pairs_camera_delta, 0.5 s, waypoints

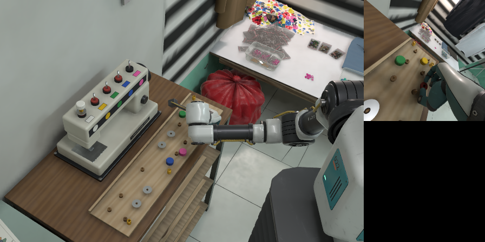R 75 33 1577, -7 66 75, 49 -63 60, 8, tips 17 30 107, 18 61 108, 7 44 69, -9 40 61, -21 39 55. Base. Camera 1207, 7 -66 -75

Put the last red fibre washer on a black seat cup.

position x=-23 y=-44 z=-37 rotation rx=+0.3 ry=-3.5 rz=-3.8 grip=-8 thumb thumb_x=+0 thumb_y=+3 thumb_z=-2 index index_x=+1 index_y=-5 index_z=-2 middle middle_x=+0 middle_y=+0 middle_z=-5 ring ring_x=-1 ring_y=+1 ring_z=-3 little little_x=+0 little_y=+1 little_z=-2 | base forward=+0 left=+0 turn_left=+0.0
